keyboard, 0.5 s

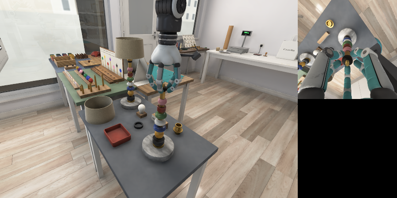R 61 205 478, 0 100 0, -86 0 -51, 36, tips 0 -26 147, 25 -8 147, 16 21 147, -15 21 147, -25 -8 146. Base. Camera 528, 2 48 88, 100 -4 0

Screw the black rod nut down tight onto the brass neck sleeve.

> e7 x14 thumb 0 8 0 index -6 2 0 middle -5 -5 0 ring 4 -6 -1 little 6 3 0
